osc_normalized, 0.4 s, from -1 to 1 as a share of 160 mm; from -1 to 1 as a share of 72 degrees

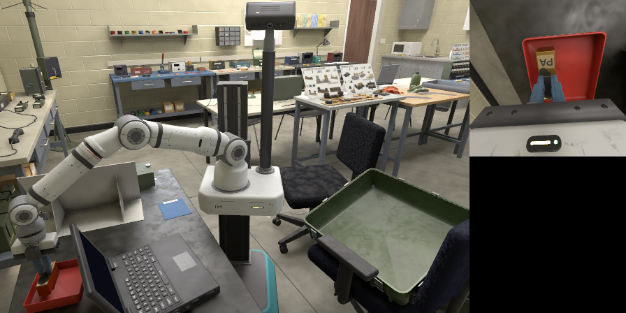R 490 -559 759, 0 1 -100, -34 94 1, 11. Base. Camera 1173 90 1448, -92 -6 -39, -6 100 -1

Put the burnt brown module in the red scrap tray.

[-0.005, 0.002, -0.006, 0.000, 0.000, 0.000, 1.00, 0.000, 0.000, 0.000]
